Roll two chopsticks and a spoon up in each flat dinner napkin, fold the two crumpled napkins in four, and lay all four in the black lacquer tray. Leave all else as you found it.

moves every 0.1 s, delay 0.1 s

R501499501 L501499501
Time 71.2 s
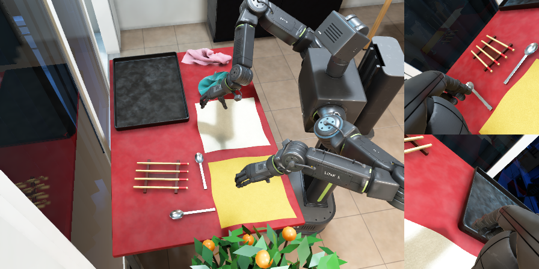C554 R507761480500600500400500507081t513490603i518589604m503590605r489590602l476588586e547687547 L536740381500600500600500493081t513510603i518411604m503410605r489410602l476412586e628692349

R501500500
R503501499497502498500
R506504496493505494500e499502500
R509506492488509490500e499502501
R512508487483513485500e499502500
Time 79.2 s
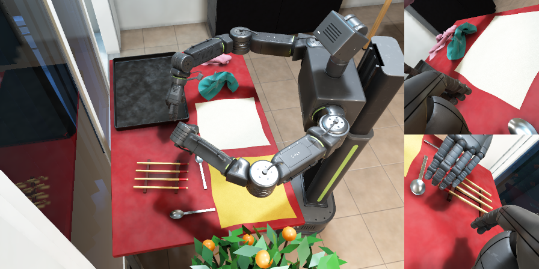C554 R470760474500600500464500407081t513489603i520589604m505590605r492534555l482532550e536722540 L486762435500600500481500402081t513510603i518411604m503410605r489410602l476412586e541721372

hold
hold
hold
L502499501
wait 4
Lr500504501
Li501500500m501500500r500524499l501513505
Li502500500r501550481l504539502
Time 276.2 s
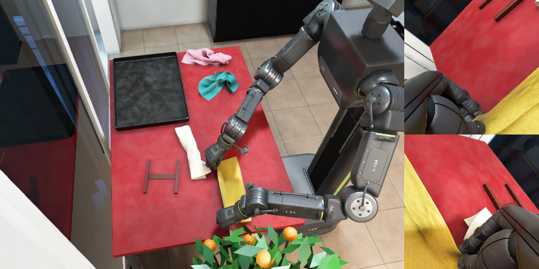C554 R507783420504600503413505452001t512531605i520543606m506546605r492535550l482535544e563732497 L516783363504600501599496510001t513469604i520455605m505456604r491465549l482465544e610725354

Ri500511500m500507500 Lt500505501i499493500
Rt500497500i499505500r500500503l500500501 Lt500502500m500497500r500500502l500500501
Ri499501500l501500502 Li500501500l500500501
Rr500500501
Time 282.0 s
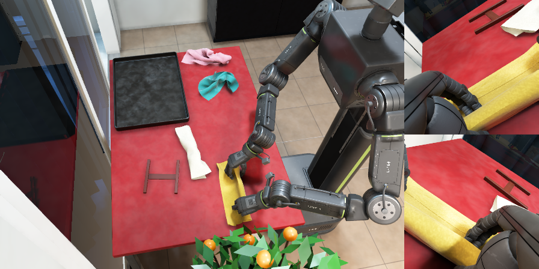C554 R528785411503598479401499484023t513519605i520553606m506555606r492534556l482533550e568737498 L532785379496598521599500516022t513481605i520448607m506445606r492466555l482467550e628727354

Rt500503499i500493499m500493499 Lt500497500i500510499m500506500
Rt500504499i500498499m499498499 Lt500497499i499504499m500507499
Rt500510498i499496498m499496498r500500499 Li499503498m499508499
Rt500515497i499494498m499494497r500500497l500500498 Li499501498m499508499
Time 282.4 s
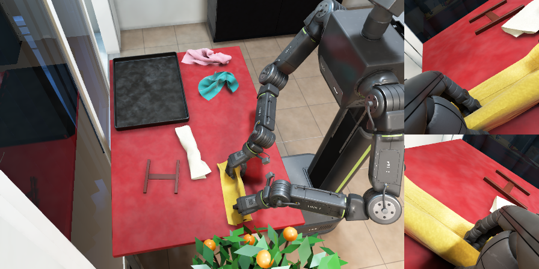C554 R528785411503598479401499484021t513518605i521550606m506552606r492534556l482533550e568737498 L532785379496598521599501516019t513482605i521453607m506449606r492466555l482467550e628727354

Rt501517496i498493498m500493497 Lm499508499
Lt500491498i499508497m500504497
Rr500500498l501500498 Lt500486497i499510497m499506496r500500498l500500499
Rr500500498 Lt501482496i498511497m499508495l500500498
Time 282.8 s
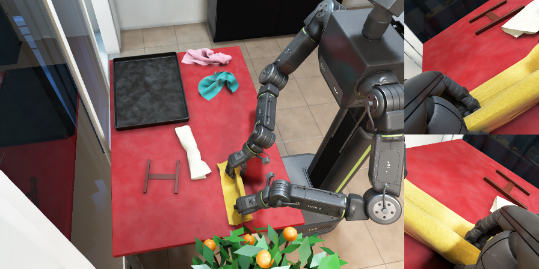C554 R528785411503598479401499484018t513521604i520550605m506551605r492534553l482533548e568737498 L532785379496598521599501516016t513482605i520455606m506451606r492466555l482467550e628727354

Rm499494498r500500498l500500498 Lr500500498l501500498
Rr500500498l500500498 Lr500500498l501500498
Rr500500498 Lr500500498l501500498
Rr500500498l500500498 Lm500504498r500500498l500500498
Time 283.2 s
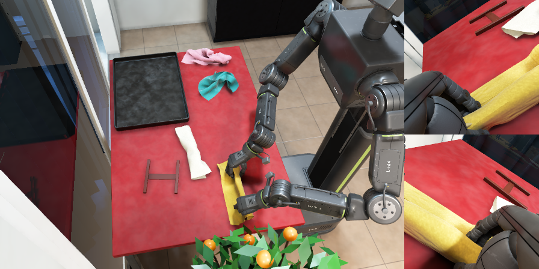C554 R528784411503598479401499484016t514522604i519549605m505551605r492533550l482533545e568736498 L532784379496598521599501516012t513480605i522457606m505454604r492466553l483467547e628727354

Rr500501498l500501498 Lr500500498l500500498
Lr500500498l500500498
Lr500500498
Rr499501499l500501499 Lr500500498l500499498
Lr500499498
hold
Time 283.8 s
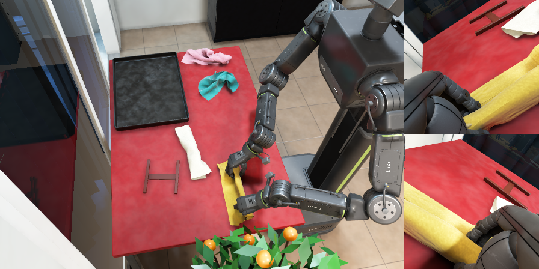C554 R528784411503598479401499484016t514522604i519549605m505551605r491535547l482535542e568736498 L532784379496598521599501516012t513480605i522457606m505454604r492466548l482466543e628727354

Rr500501499 Ll500499499
Lr499499499
hold
hold
Lr500499499
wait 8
